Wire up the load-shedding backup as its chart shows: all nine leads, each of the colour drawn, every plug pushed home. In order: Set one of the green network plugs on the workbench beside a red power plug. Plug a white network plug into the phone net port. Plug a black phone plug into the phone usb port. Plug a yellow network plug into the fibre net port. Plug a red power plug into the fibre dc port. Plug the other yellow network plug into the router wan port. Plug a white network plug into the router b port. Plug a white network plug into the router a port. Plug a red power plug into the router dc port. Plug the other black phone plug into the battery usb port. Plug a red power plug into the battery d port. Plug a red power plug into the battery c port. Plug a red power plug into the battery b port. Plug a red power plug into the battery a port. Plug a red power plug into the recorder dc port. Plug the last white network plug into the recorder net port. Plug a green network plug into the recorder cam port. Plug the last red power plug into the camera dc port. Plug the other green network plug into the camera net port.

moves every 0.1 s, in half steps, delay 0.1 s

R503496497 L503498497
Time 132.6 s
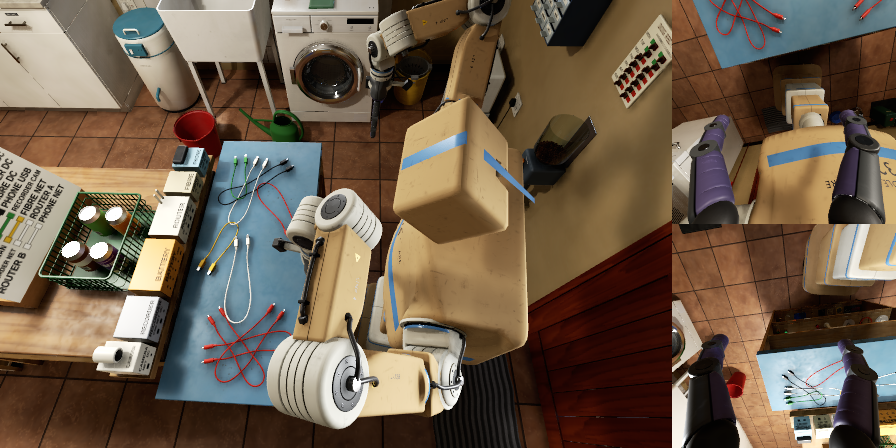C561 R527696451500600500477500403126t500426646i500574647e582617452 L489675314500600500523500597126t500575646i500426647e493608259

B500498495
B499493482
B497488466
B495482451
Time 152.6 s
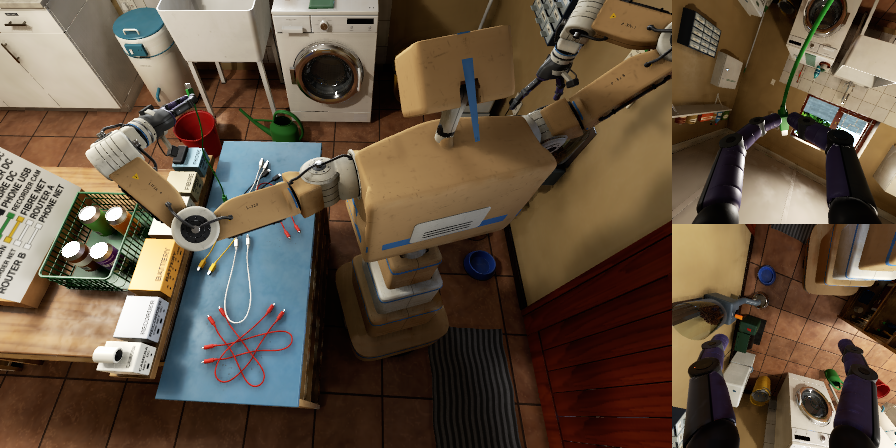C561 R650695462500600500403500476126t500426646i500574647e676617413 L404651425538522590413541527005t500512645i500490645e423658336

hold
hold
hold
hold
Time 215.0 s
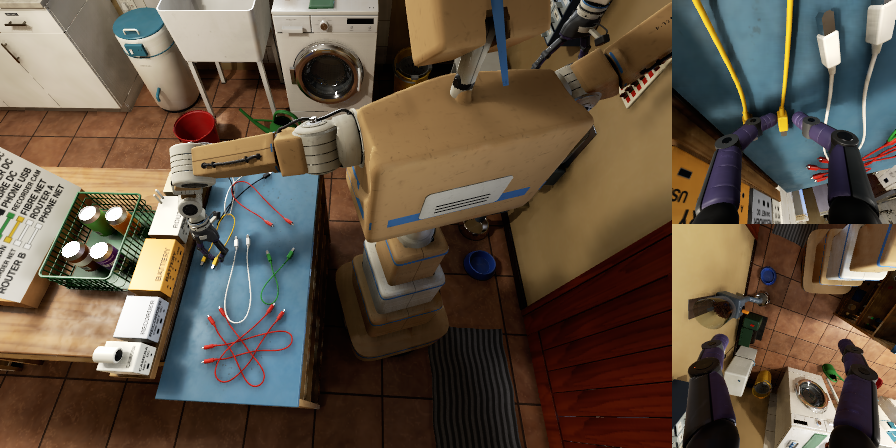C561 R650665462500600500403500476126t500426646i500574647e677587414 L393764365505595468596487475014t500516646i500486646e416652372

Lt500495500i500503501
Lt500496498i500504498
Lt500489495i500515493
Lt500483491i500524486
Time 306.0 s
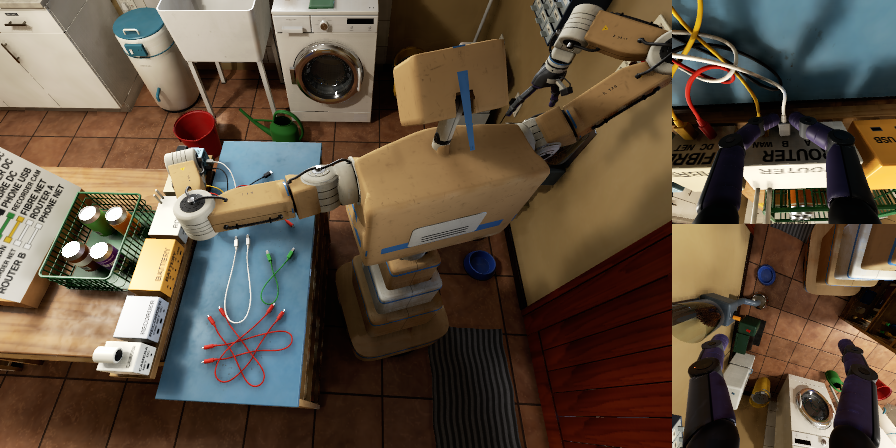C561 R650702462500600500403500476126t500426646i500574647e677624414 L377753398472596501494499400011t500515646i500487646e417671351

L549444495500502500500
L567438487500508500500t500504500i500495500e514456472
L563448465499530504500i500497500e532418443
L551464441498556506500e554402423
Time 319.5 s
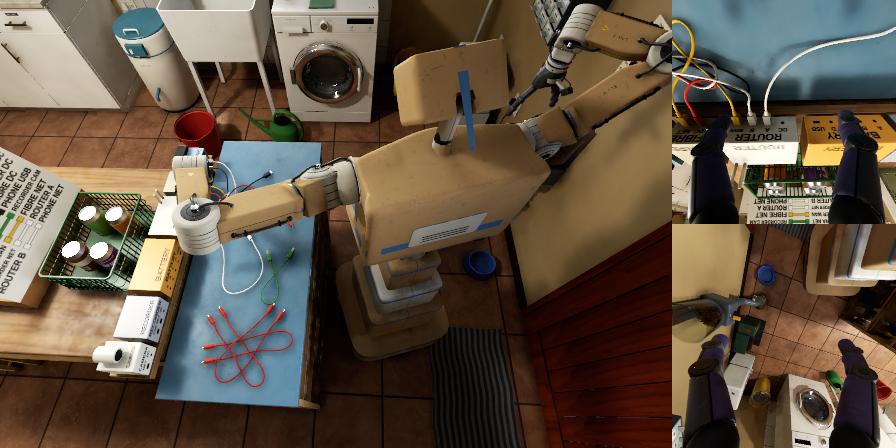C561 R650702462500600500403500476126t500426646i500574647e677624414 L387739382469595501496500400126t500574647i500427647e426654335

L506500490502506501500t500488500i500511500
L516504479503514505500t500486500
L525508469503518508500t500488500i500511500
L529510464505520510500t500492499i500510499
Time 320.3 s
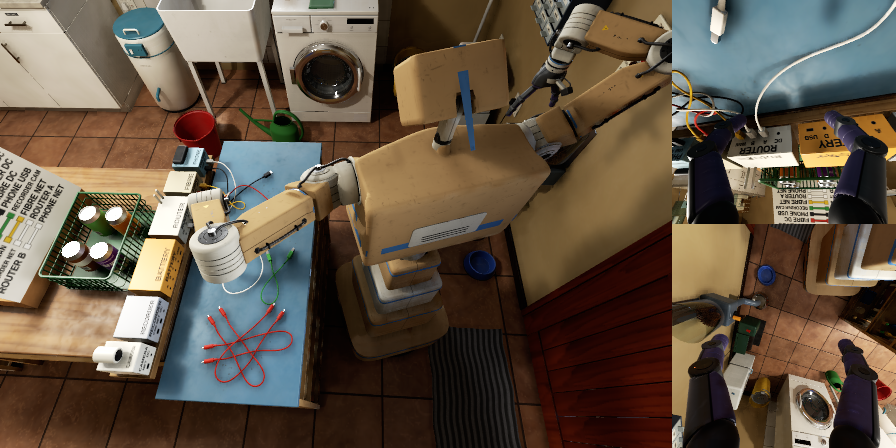C561 R650702462500600500403500476126t500426646i500574647e677624414 L396744370460590516470504405091t500556646i500448647e440651318

L544520453511534509500t500493500i500512492e566454476
L531512461508526507500t500492500i500513485e519414527
L522506466506522505500t500492497i500511487e505436528
L521506467506520505500t500492494i500510492e506470511
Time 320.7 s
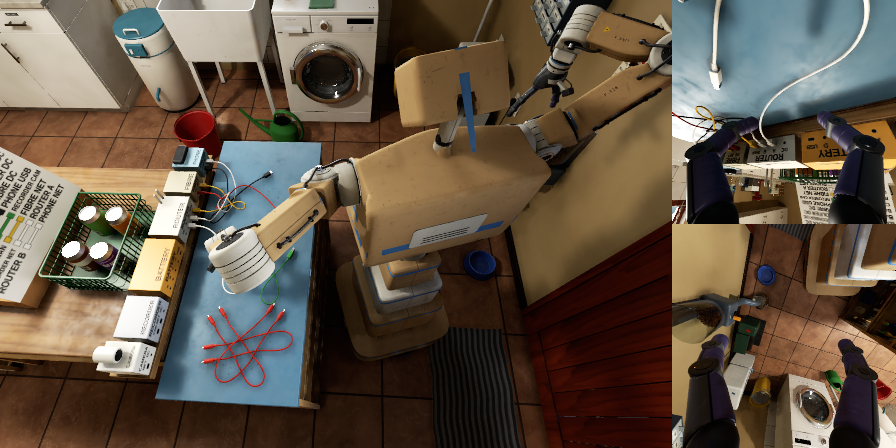C561 R650702462500600500403500476126t500426646i500574647e677625414 L404748361459586531449507414064t500546646i500466636e454644312

L530510460505528504500t500492491i500510497e506484505
L543516445505538504500t500488487i500511499e503492503
L550514446497544500500t500489490i500505500e486484519
L547506459484544491500t500492494i500505500e463466548
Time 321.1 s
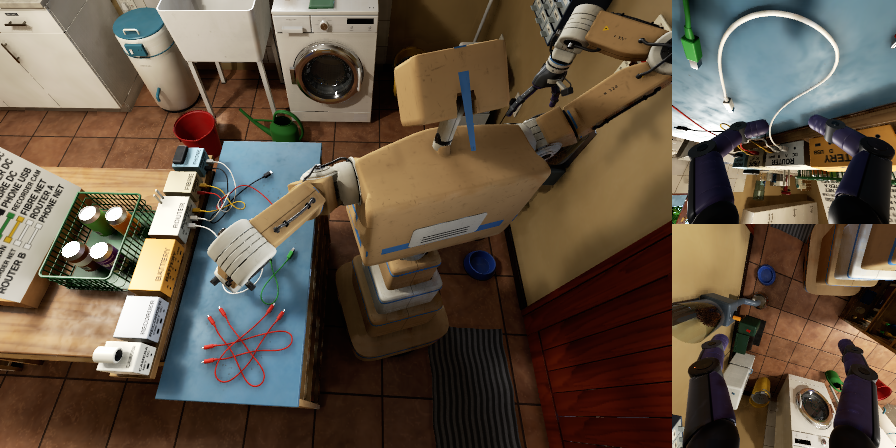C561 R650702462500600500403500476126t500426646i500574647e677624414 L412751352465584542431508428039t500533634i500478631e455640314

L543502469474542488500t500495498e455460564
L537500474470540489500t500495499
L534498474468542494500t500495500
L532496472470544495500t500497499i500501499
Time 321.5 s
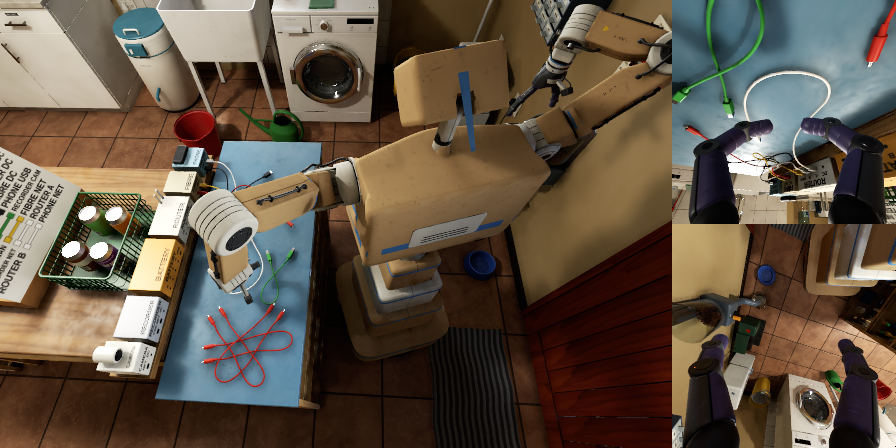C561 R650702462500600500403500476126t500426646i500574647e677625414 L421752344484593533412502452028t500525630i500481631e447632325

L529496467474544496500t500495498i500506497
L526500459483548498500t500496500i500501500
L524502452492552501500t500497499i500506498
L523504446496554499500t500501501i500498501
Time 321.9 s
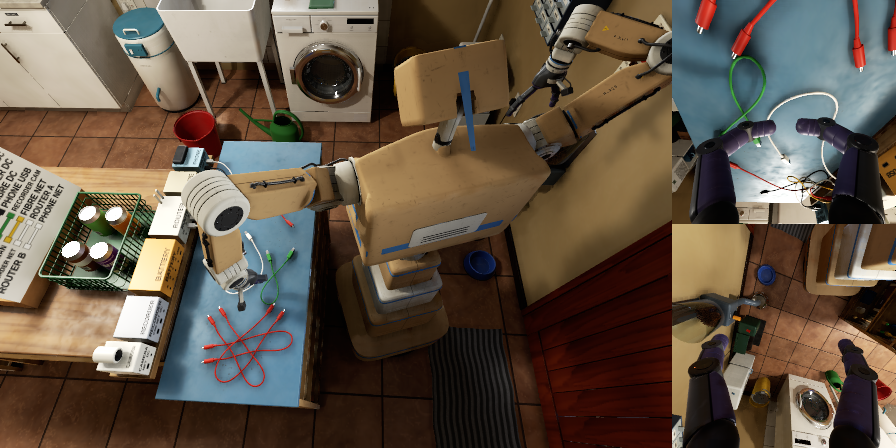C561 R650702462500600500403500476126t500426646i500574647e677625414 L427752336494598521401498485020t500520629i500484629e444629332

L523504446498552499500t500500501i500497501
L521504446501552498500
L518504449503550497500
L518504452503544497500
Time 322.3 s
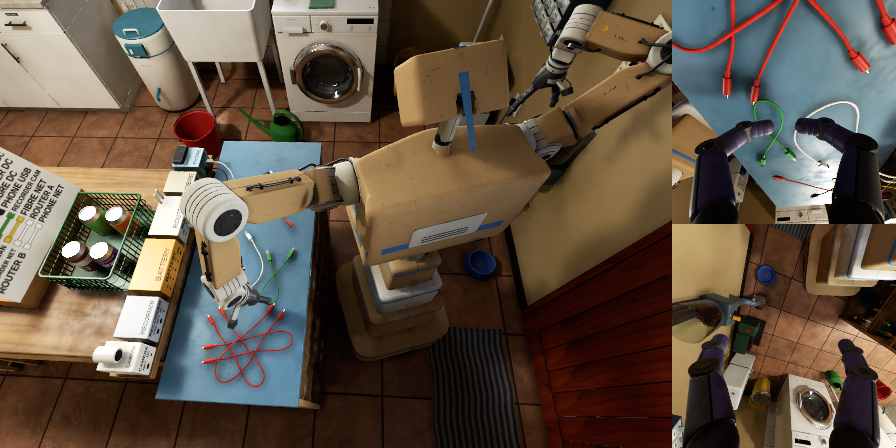C561 R650702462500600500403500476126t500426646i500574647e677625414 L432753325503598521403498524022t500520630i500482630e443631331

L516504458503538497500
L511502467503532497500
L509502471500526497500
L508500478500520497500
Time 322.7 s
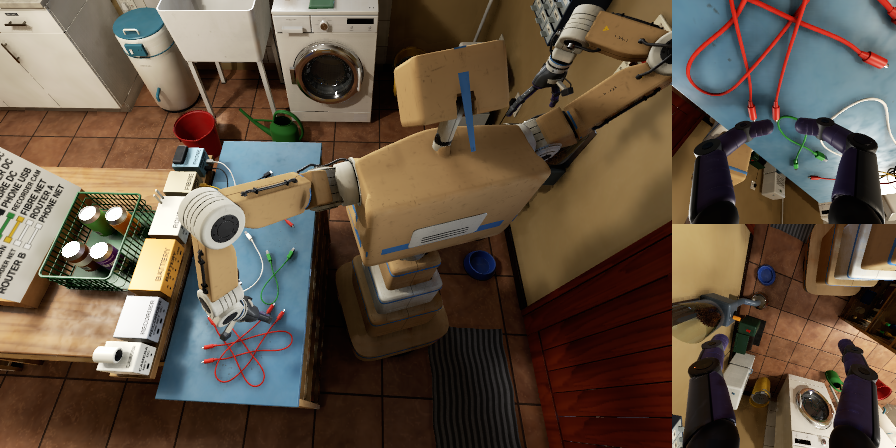C561 R650702462500600500403500476126t500426646i500574647e677625414 L435754317511597521413499549022t500520630i500481630e440635329

L506500487500512497500
L502498494500506500500
hold
L502498501
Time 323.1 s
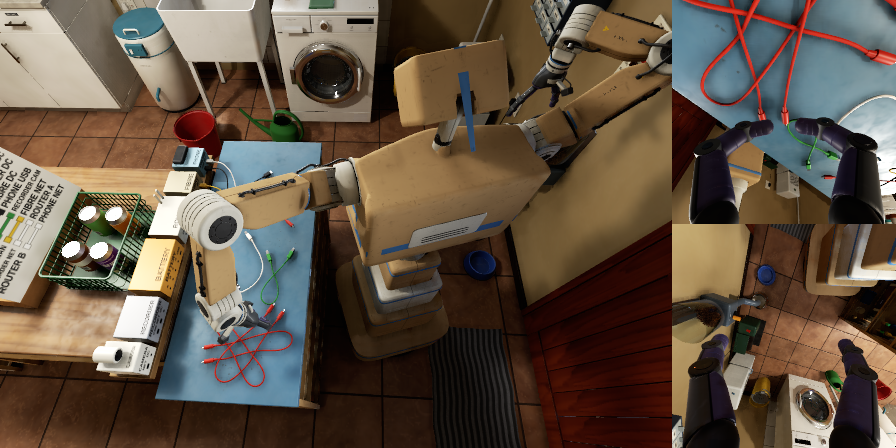C561 R650702462500600500403500476126t500426646i500574647e677625414 L436754314514597521417500556022t500520630i500481630e439637329

hold
hold
L505512510498498499500
L511526518497496497500t500499500
L516540530497496495500
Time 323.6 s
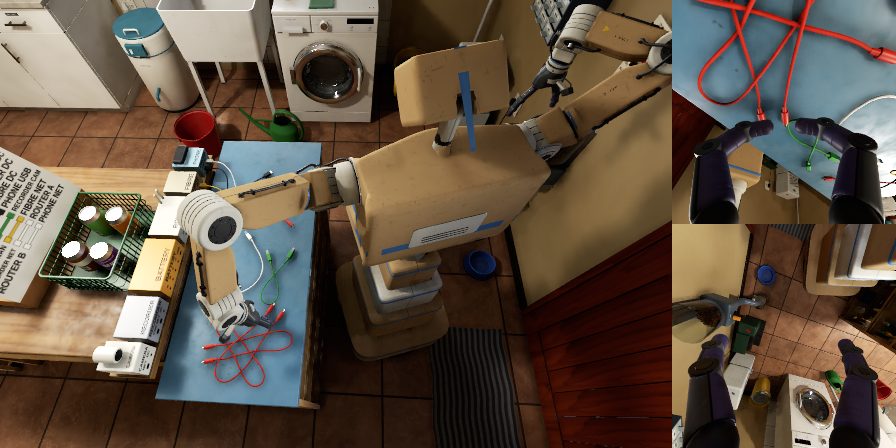C561 R650702462500600500403500476126t500426646i500574647e677625414 L437756316515597520417501555022t500520630i500481630e439637329

L518546534495496493500
L512542529495496496500
L503532521498496499500
L498520511502498501500
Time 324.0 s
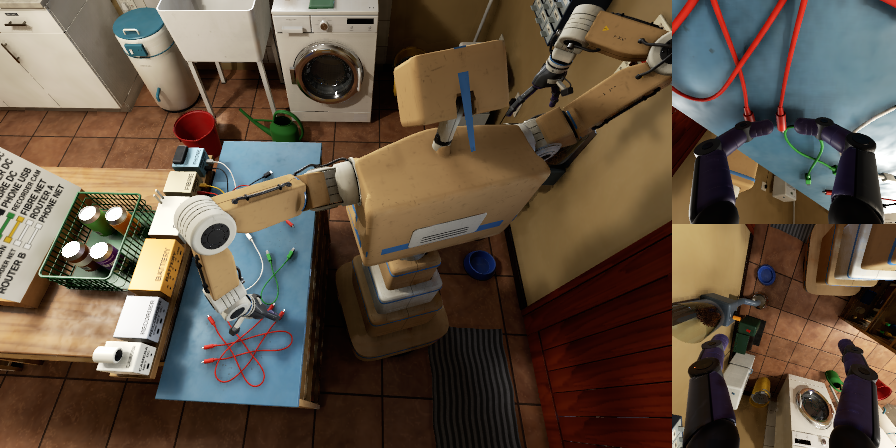C561 R650702462500600500403500476126t500426646i500574647e677625414 L439766322517597518415505552021t500519630i500481630e434644330

L495512506503500505500
L493508505503500508500e510506482
L493508505e517504475
L500506500502500504500t500497498i500505498e517502478
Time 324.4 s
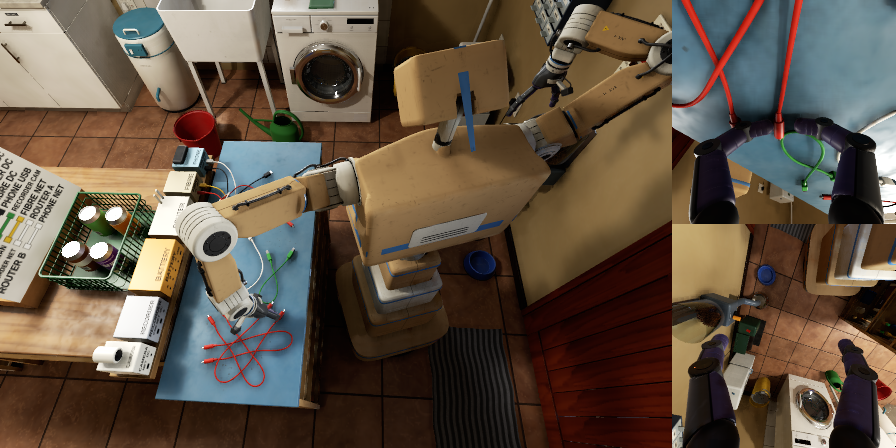C561 R650702462500600500403500476126t500426646i500574647e677624414 L438769323514597520415501552021t500519630i500481630e434646328

L504502498502500501500t500494497i500511495e515500483
L504500498t500490495i500516492
Lt500490496i500514493
Lt500493498i500509497
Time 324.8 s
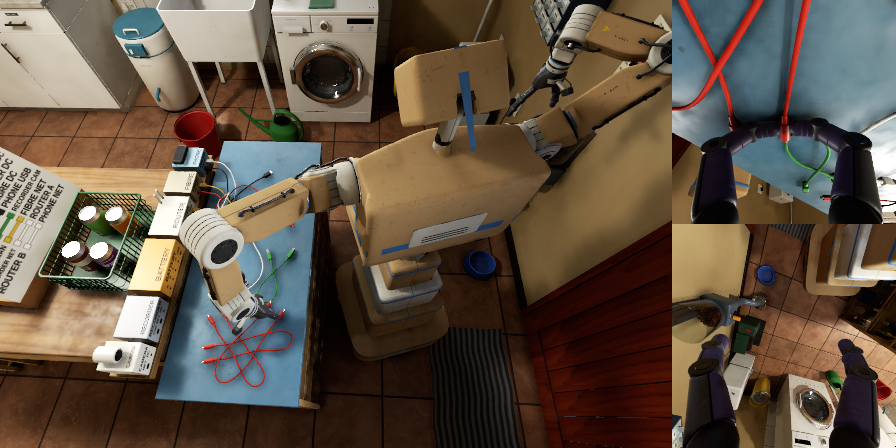C561 R650702462500600500403500476126t500426646i500574647e677625414 L438769323513597521415500552007t500513627i500489627e437647324

Lt500497500i500504499
Lt500499500i500503499
hold
Lt500496499i500506498
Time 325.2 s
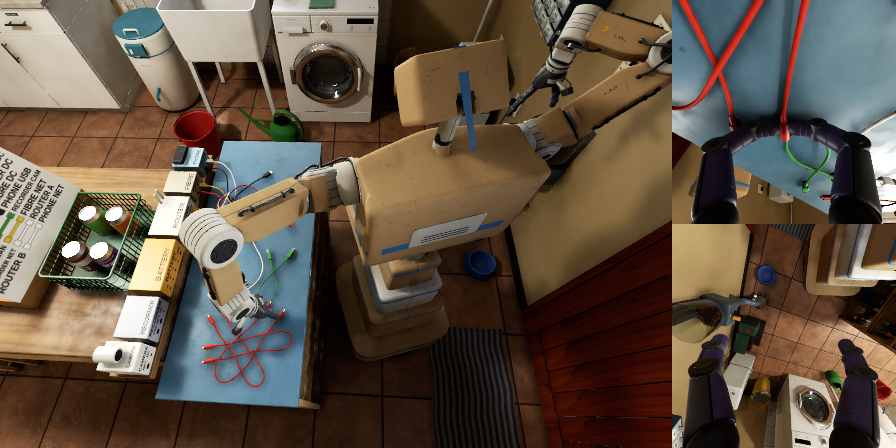C561 R650702462500600500403500476126t500426646i500574647e677624414 L438769323513597521415500552007t500513628i500489628e437646324

hold
hold
L500482500t500494497i500510495
L499464502498498499500t500491496i500514493
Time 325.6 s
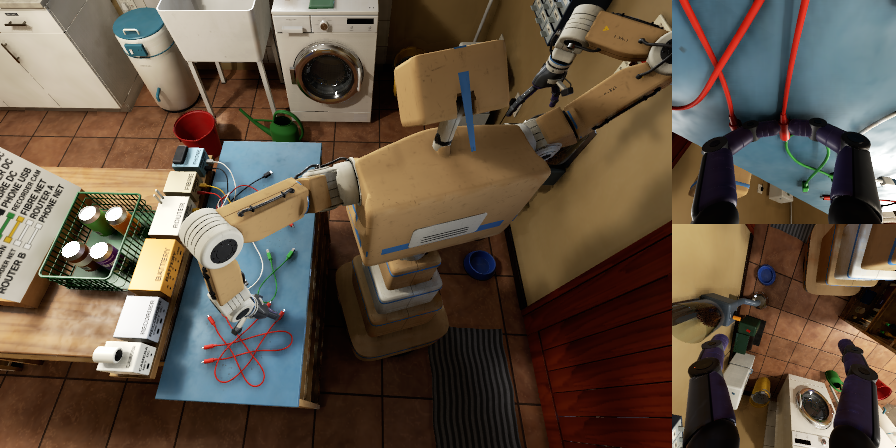C561 R650702462500600500403500476126t500426646i500574647e677624414 L438769323513597521415500552007t500512629i500489629e437646324

L489442509497492495500t500492496i500513493
L474426517493482486500t500495498i500508496
L451418532491466474500t500495497i500510494
L432418544489452464500t500493496i500512493
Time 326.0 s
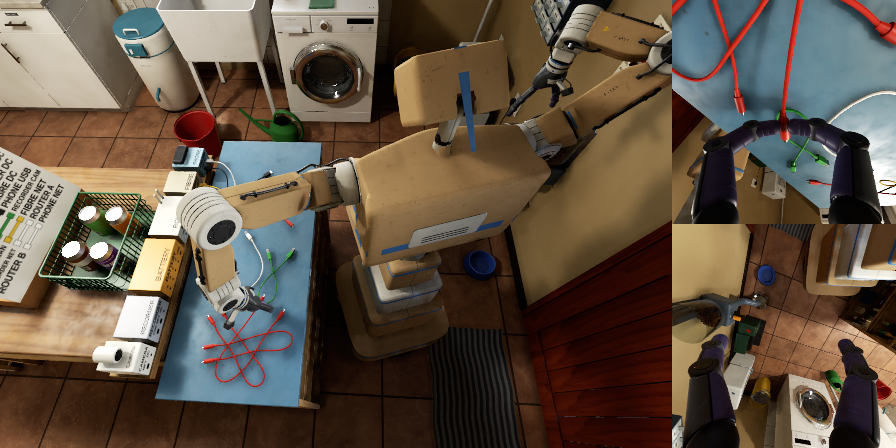C561 R650702462500600500403500476126t500426646i500574647e677624414 L434756326518597519410508544006t500512629i500489629e438637330

L424418548492448461500t500491495i500514491
L425416543495450466500t500490494i500516490
L430412534498452475500t500489493i500518488
L438408525500456482500t500488492i500520486
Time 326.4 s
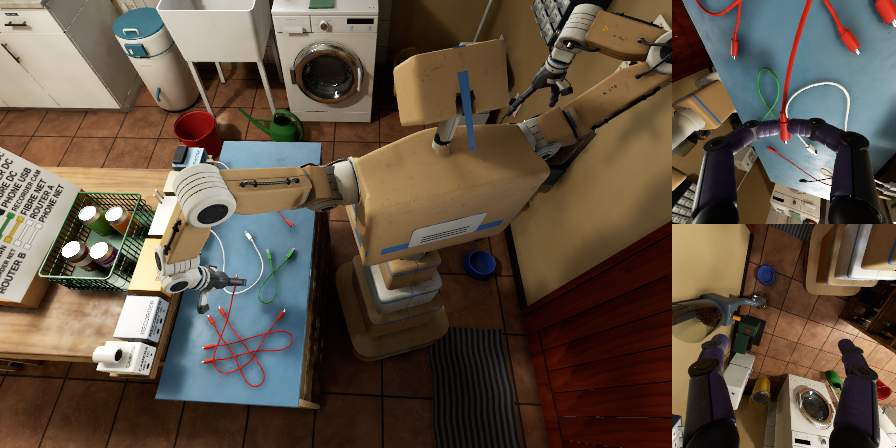C561 R650702462500600500403500476126t500426646i500574647e677625414 L419739335534591523406533509005t500511629i500489629e437631338

L445406521502460489500
L447406518502464494500t500486491i500521485
L450408515501466498500
L453410512502468501500
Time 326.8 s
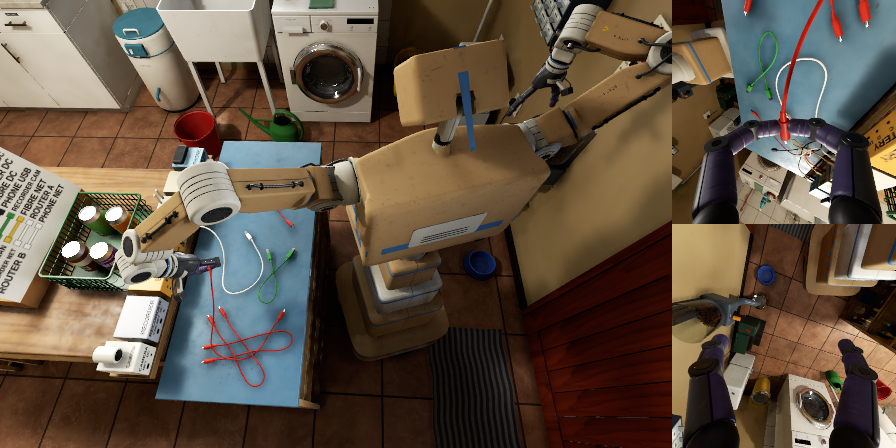C561 R650702462500600500403500476126t500426646i500574647e677624414 L407719340533589532410539483005t500511629i500489629e440628337

L455410509500470503500
L457408507499470504500
L458410508499472504500
L458410508499472504500
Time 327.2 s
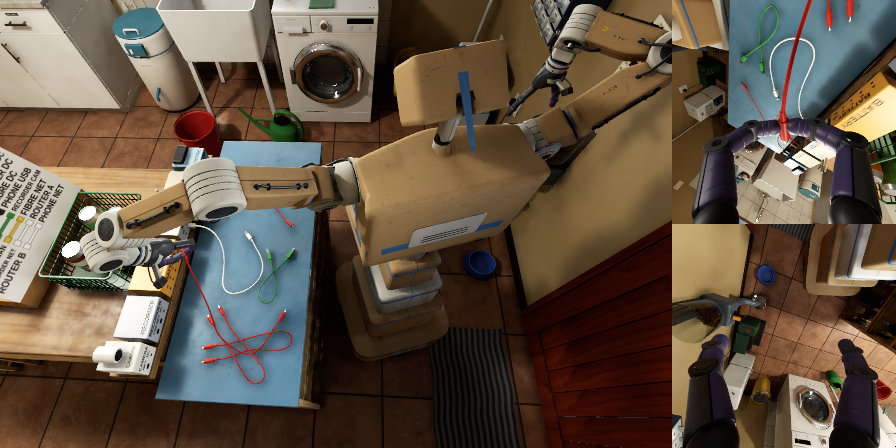C561 R650702462500600500403500476126t500426646i500574647e677624414 L397701342523590537415537463005t500511629i500489629e444625337

L459414507497472503500
L465424507499476502500
L472440505499482502500
L479458503499486502500
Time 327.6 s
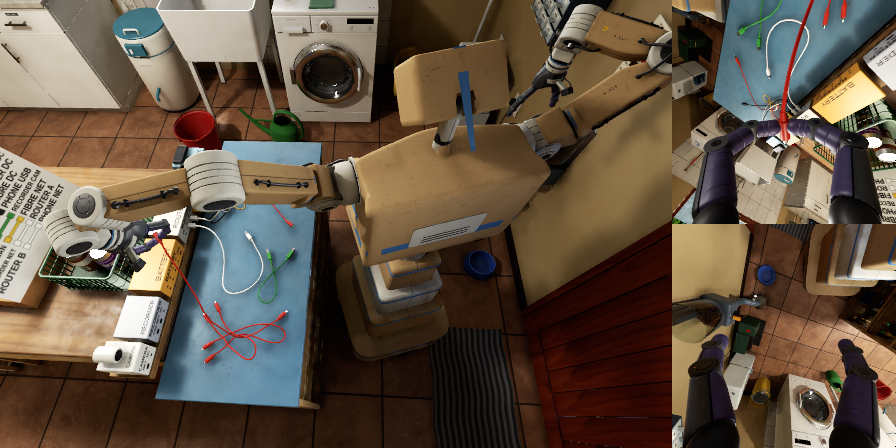C561 R650702462500600500403500476126t500426646i500574647e677624414 L388684344514591539423534447005t500511629i500489629e444623340

L490478502
L500492500
Lt500488493i500520487
Lt500491495i500515491
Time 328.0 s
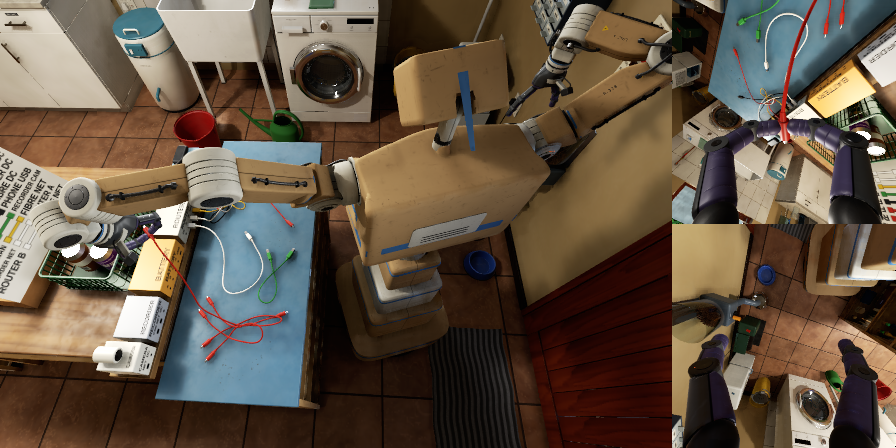C561 R650702462500600500403500476126t500426646i500574647e677625414 L386680344512591539425534443005t500511629i500489629e443623341

Lt500494497i500511494
hold
hold
R503496500 L501494498
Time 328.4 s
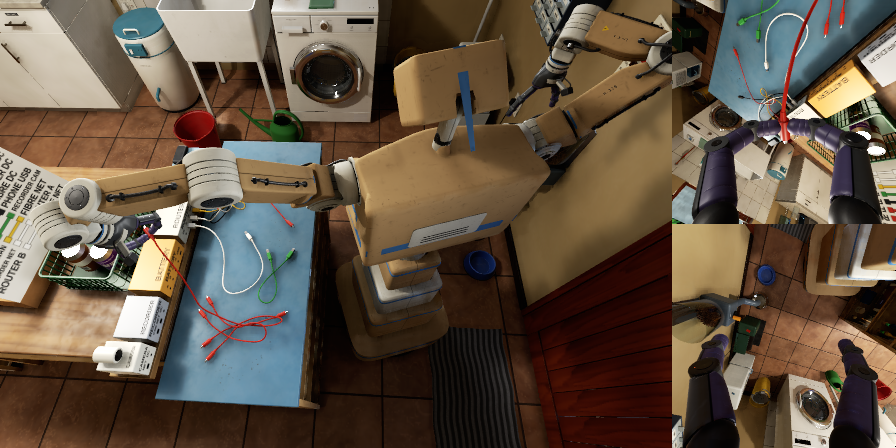C561 R650702462500600500403500476126t500426646i500574647e677624414 L386680344512591539425534443005t500511630i500489630e443623341

R503488500e500490500 L501486498e500490500
R501476498e500478500 L501476498e500476500
R501466498e502466501 L501464498e501464498
R501456498e500458500 L503454500e500458500
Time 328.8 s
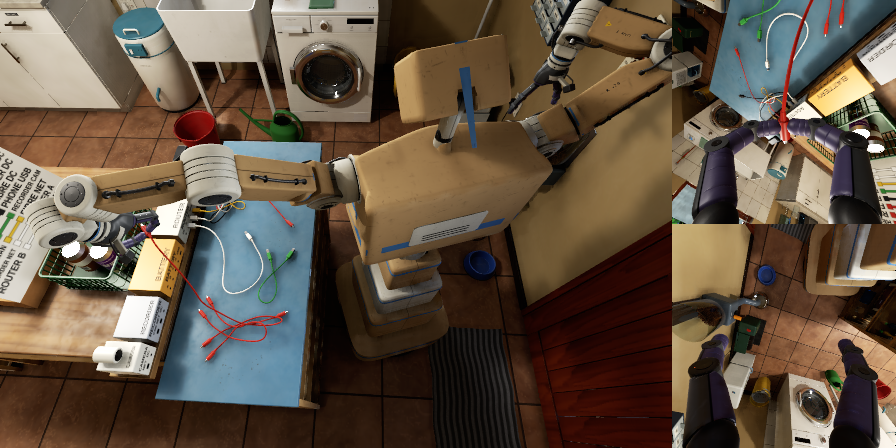C561 R650699462500600500403500476126t500426646i500574647e677622414 L386677344512591539425534443005t500511630i500489630e443621341

R503446500e495452496 L504444498e500454503
R503448500e495452496 L501446498e500456503
R503452500e497454497 L501450498e500458500
R501458498e500458500 L503456500e500458500
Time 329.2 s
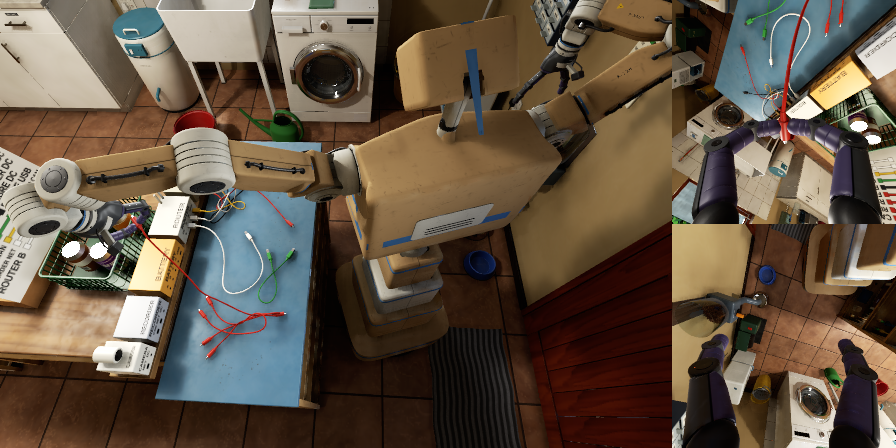C561 R650688462500600500403500476126t500426646i500574647e676612414 L386666344512591539425534443005t500511630i500489630e443611341

R501458498e500460500 L503456500e500458500
R503456500e500458500 L501454498e500458500
R503456500e500456500 L501454498e500456500
R501456498e500456500 L503456500e501456498
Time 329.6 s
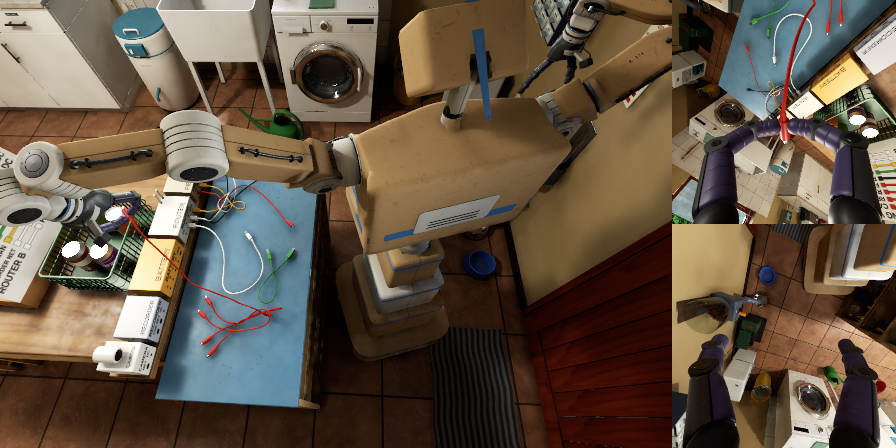C561 R650679462500600500403500476126t500426646i500574647e676603414 L386657344512591539425534443005t500511630i500489630e443602341

R501458498e500460500 L503456500e501458498
R504460498e500460500 L503456497e500460500
R503458500e500458500 L503456497e500458500
R503458500e500458500 L503456500e500458500
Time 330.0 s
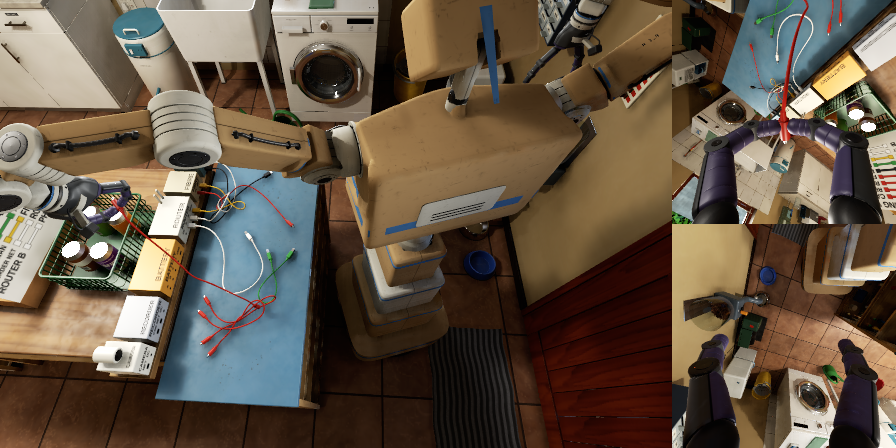C561 R650670462500600500403500476126t500426646i500574647e676594414 L386648344512591539425534443005t500511630i500489630e443593341

R501458498e500460500 L503456500e500458500
R501460498e502460501 L503458500e500460500
R503462500e502462501 L503460500e500458500
R503470500e505466504 L503468500e500460497
